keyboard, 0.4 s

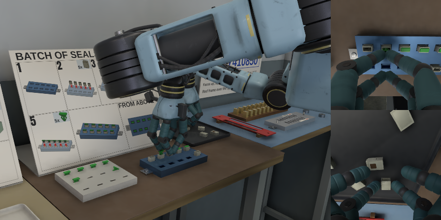R 99 373 1169, 10 99 12, -76 0 65, 37, tips 19 -26 111, 19 27 111, -19 16 131, -19 -16 131. L 31 340 851, -1 100 0, 73 0 68, 0, tips 19 6 131, 19 -8 131, -19 -5 130, -19 5 130. Base. Camera 394, 2 27 96, 100 -8 0

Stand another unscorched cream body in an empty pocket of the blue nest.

R> x1 L> f12 w1
